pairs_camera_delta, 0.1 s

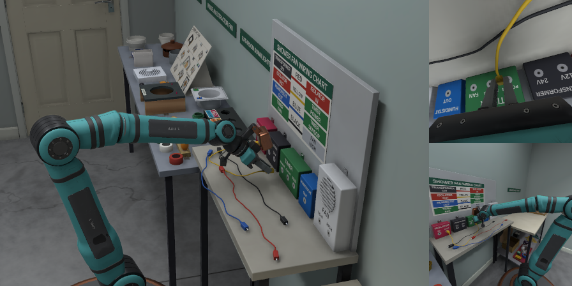R 184 88 1933, 73 55 40, -15 -44 88, 14. Camera 1019, 0 -89 -46

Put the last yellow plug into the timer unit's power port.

position x=+10 y=+3 z=+16 rotation rx=+0.5 ry=-5.0 rz=-2.4 grip=-14
